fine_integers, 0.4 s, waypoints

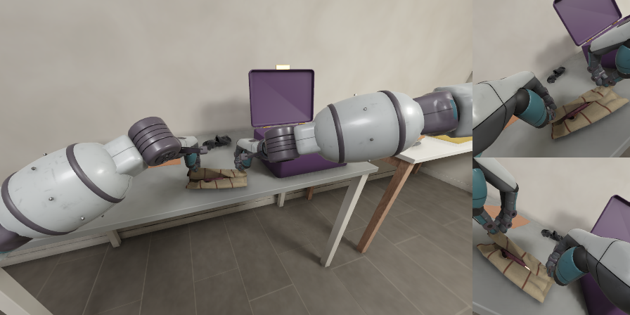R 817 -198 871, 34 12 -93, 94 3 35, 0, tips 22 56 150, 30 68 153, 7 66 152. L 825 -28 895, 29 -14 -95, -93 21 -31, 0, tips 21 -53 151, 29 -69 154, 6 -65 152. Base. Head -16 28. Camera 279 -25 1211, 85 -24 -47, -28 -96 0
81727,-19822,87140,20142,21284,4917,0,2186,5565,14955,2975,6768,15325,654,6601,15180,82516,-2839,89484,-18397,23339,-4430,0,2054,-5329,15089,2886,-6883,15444,573,-6531,15219,0,0,0,-2805,4852

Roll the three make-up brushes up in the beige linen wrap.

81550,-19772,87122,20142,21282,4911,0,2450,6952,14352,2914,5505,14807,672,6309,15046,82244,-2762,89372,-18446,23221,-4484,0,2448,-7053,14330,2871,-5158,14727,650,-6224,15073,8,14,2,-2805,4852
